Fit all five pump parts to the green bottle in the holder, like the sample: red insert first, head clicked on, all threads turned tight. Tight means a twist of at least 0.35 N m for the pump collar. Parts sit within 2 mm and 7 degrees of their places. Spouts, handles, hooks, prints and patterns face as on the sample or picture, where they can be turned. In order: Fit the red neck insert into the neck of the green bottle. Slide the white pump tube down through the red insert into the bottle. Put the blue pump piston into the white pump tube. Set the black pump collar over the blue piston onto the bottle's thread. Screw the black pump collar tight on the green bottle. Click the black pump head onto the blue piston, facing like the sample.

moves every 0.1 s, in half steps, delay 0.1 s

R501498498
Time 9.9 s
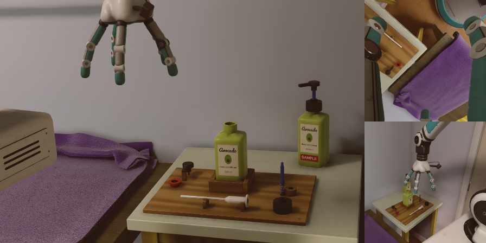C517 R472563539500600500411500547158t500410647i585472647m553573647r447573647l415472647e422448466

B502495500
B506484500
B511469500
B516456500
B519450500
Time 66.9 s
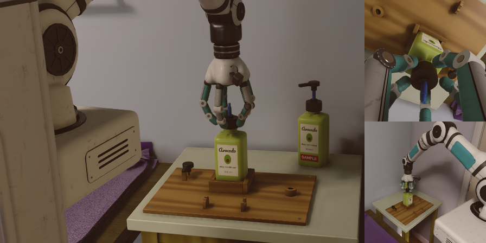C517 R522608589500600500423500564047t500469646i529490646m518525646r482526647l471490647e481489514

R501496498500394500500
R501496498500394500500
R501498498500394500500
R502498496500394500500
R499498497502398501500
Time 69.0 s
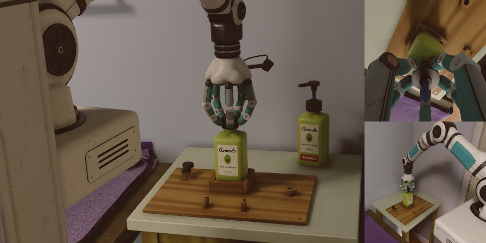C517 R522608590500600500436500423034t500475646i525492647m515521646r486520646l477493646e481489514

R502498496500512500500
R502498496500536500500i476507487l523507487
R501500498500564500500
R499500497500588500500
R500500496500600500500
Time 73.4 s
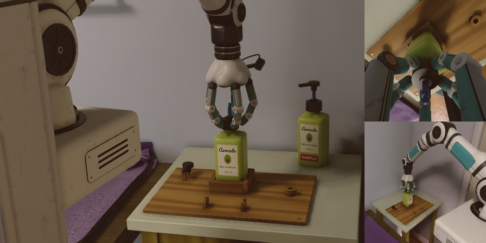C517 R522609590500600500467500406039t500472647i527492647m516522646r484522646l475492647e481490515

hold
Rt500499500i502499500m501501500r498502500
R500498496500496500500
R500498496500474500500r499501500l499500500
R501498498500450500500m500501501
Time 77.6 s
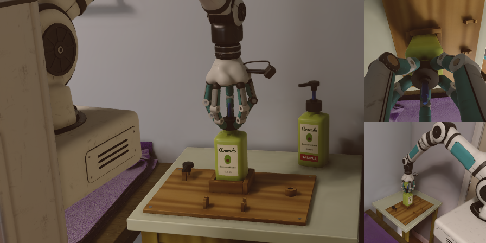C517 R522608589500600500403500478038t500474647i525492648m516522648r484522647l474492648e481490515

Rt500513493i481506490m487482489r513483490l521507489
Rt500517491i476508486m484479485r516479486l525508485
Ri477508487m484480486r515480487l524508486
R499496497500512500500
R499498497500536500500
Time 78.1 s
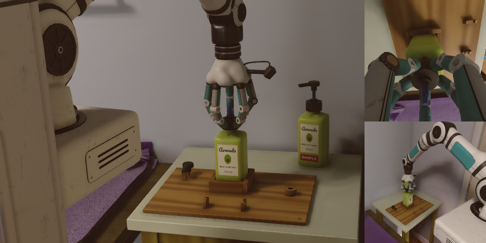C517 R522609589500600500402500479034t500475646i523492646m515520646r485521646l476492646e481490515

R499500497500564500500
R499500497500588500500
R499500497501600498500
R499500497501604498500
R499500497500604500500
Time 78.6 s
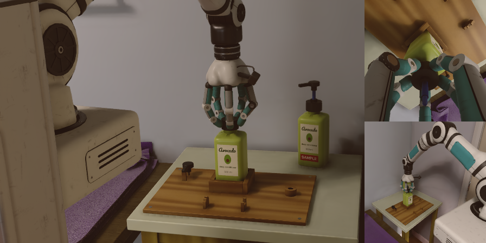C517 R522609589500600500412500548034t500475646i523492646m515520646r485521646l476492646e481490515

R499500497500604500500
R499502497500604500500
R499500497502604501500
R499500497502604501500
R499500497500604500500
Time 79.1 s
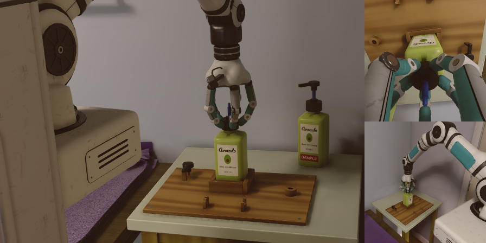C517 R522609590500600500489500599034t500475646i523492646m515520646r485521646l476492646e481490515

R499500497500604500500
R501500498500606500500
R501500498500606500500
R501500498500604500500
R499500497500604500500
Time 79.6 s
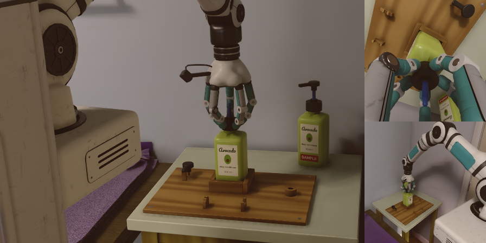C517 R522609590501600500576500565034t500475646i523492646m515520646r485521646l476492646e481490515

R499500497500604500500
R499500497502604501500
R501500498502604501500
R501500498500604500500i478508487m483481486r515481487
R501500498500594500500
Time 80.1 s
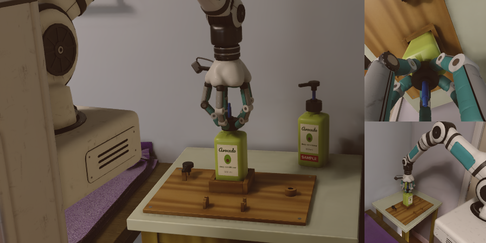C517 R522609590500600500597500475034t500475646i523492646m515520646r485521646l476493646e481490515

R501500498500576500500
R501500498500550500500
Ri479511487m480483486r512479487l524504487
R501500498i479513487m478484486r510478487l524502487
R501500498502502501500
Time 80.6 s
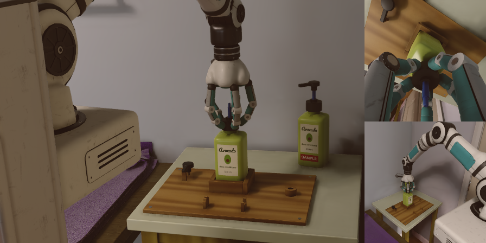C517 R522609590500600499575499434034t500476646i523490646m518518646r488523646l476495646e481490515

Ri479514487m477485487l524500488
hold
R501500498500512500500m478484486r509478487l525500487
R501500498500528500500i479515486
R501500498500538500500
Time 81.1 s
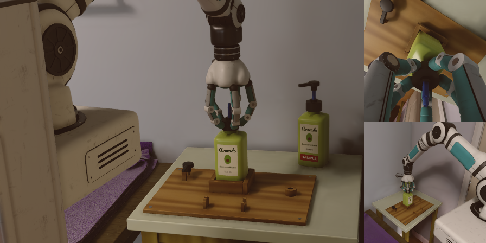C517 R522609590500600500571500430034t500476646i523490646m517520647r487522646l476494646e481490515

R501500498500542500500m478484486r508477487l525499487
R501500498500534500500i480516487r508477488
hold
Ri481519486m475486485r505475487l526495487
hold
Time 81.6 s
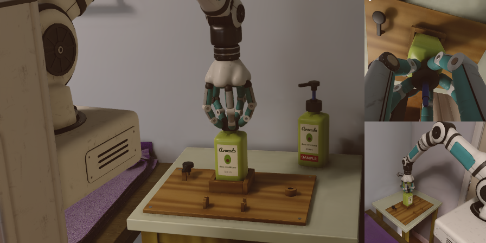C517 R522609590501600500554499416034t500476646i522489646m517518646r489523646l475496646e481490515

Ri481520486r504474487l527493486
R501500498499512502500i482521486m474487486
R501500498499524502500r504473487l527492486
R501500498502532501500
R499500497502536501500i482521486m473488486r503473487l528490486
R499500497500528500500
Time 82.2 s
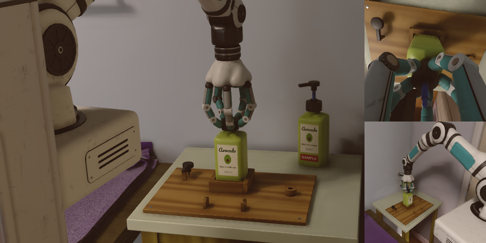C517 R522609590500600500541500409034t500475646i522490646m517518646r489523646l475496646e481491515

R499500497500516500500m473490486r502472487
hold
hold
R499500497500508500500t500511495i487515492m483489491r505481491l521497491
Rt500503499i496505498m494498498r500494498l506498498
Rt500499500i501500500m500501500r499500500l500499500
